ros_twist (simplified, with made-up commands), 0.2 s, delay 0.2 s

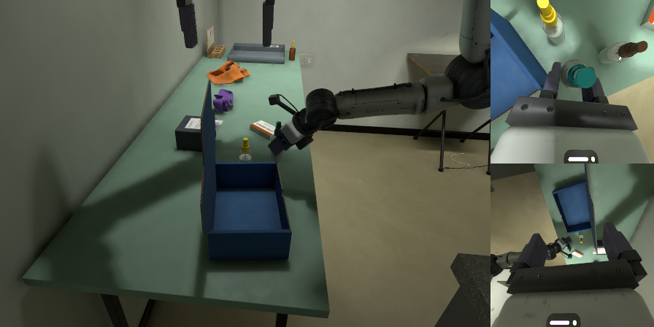R 442 65 1260, 1 6 -100, 63 -77 -4, 94. L 131 -49 904, 8 -59 -80, -100 -3 -8, 37. Base. Camera 766 390 1355, -62 -55 -56, -67 74 1

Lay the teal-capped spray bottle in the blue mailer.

right_twist: {linear: {x: 0.000, y: 0.000, z: 0.000}, angular: {x: 0.00, y: 0.00, z: 0.00}}
right_gripper: {position: 0.094}
left_twist: {linear: {x: 0.078, y: 0.028, z: 0.095}, angular: {x: 0.54, y: -0.38, z: -0.16}}
left_gripper: {position: 0.035}
cmd_vel: {linear: {x: 0.000, y: 0.000}, angular: {z: 0.00}}
